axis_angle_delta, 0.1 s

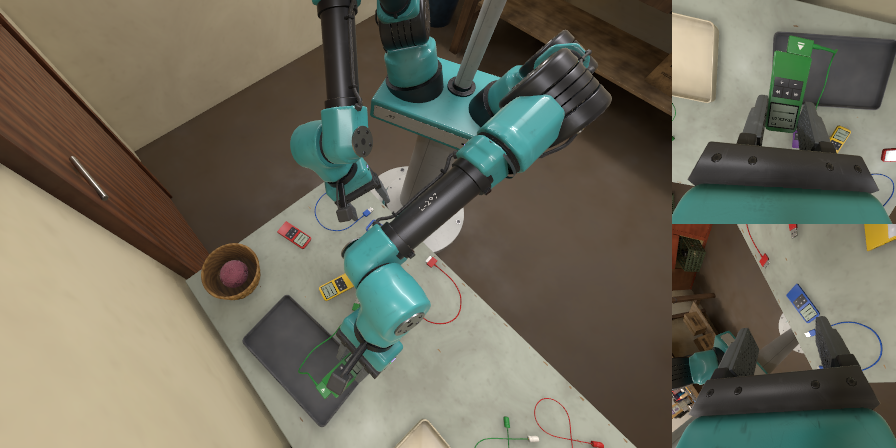R 577 -49 169, -8 56 -82, 64 -60 -47, 72. L 878 75 164, 46 -6 -89, -33 -94 -10, 39. Camera 913 72 805, -37 -23 -90, -48 88 -3

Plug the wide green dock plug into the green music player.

right position: -0.8 -0.3 -2.4; rotation: -0.01 -0.76 0.65 9.2
left position: 2.3 -1.6 -4.5; rotation: -0.66 0.34 0.67 4.5; gripper: 2.9
